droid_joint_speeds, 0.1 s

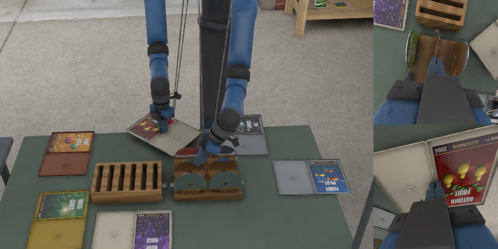R joints -32 14 87 0 -102 43, 456 20 48, 0 0 -100, -19 -98 0, 5. L joints 17 29 72 30 -94 -74, 637 274 120, 24 -44 -87, -87 -49 0, 2. Torso joints 703. Base. Camera 1757 843 1303, -68 -37 -63, -46 89 -2

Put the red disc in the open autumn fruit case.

[0.05, 0.02, -0.02, -0.08, -0.03, -0.81, 1.00, 0.00, -0.01, 0.01, 0.00, 0.00, 0.00, 0.99, 0.000, 0.000, 0.000, 0.00]
